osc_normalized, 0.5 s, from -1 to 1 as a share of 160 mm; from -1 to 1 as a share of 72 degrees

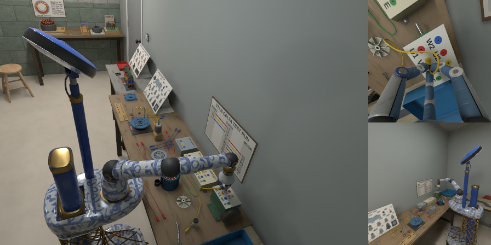R 646 -201 199, 10 1 -99, 54 -84 4, 6, tips 0 -11 147, 10 6 146, -10 6 146. Base. Camera -32 -887 1302, 37 72 -59, 92 -38 11

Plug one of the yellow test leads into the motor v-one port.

[-0.028, 0.010, -0.009, 0.000, 0.000, 0.000, 1.00, 0.000, 0.036, -0.020, -0.049, -0.025, -0.025, 0.048, -0.029, -0.027, 0.000, 0.000, 0.000]
